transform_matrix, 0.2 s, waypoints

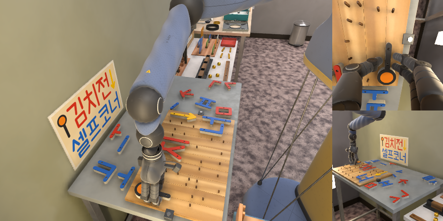R 754 238 41, 1 5 -100, 31 95 5, 24, tips 0 -24 177, 15 23 178, -15 23 178. Base. Camera 685 655 724, 4 -78 -62, -100 0 -5
matrix: -0.952 0.307 0.007 0.754 0.307 0.950 0.053 0.238 0.010 0.052 -0.999 0.041; gripper: 0.024; thumb: 0.000 -0.024 0.177; index: 0.015 0.023 0.178; middle: -0.015 0.023 0.178
base: 0.000 0.000 0.000

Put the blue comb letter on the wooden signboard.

matrix: -0.952 0.307 0.007 0.754 0.307 0.950 0.053 0.238 0.010 0.053 -0.999 0.049; gripper: 0.025; index: 0.015 0.022 0.178
